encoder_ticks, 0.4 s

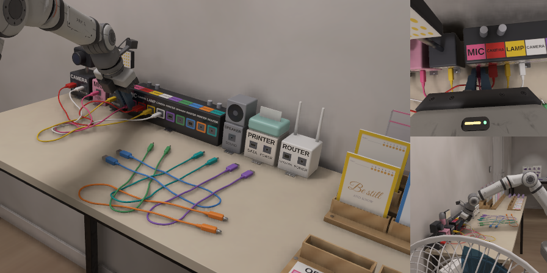R joints 2 31 84 -13 38 25, 750 -53 50, 46 -15 -88, -32 -95 0, 9. Torso joints 271. Camera -368 -555 508, 89 21 -41, 27 -96 8
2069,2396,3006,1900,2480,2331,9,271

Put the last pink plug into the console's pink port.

2072,2414,2978,1905,2495,2323,0,271
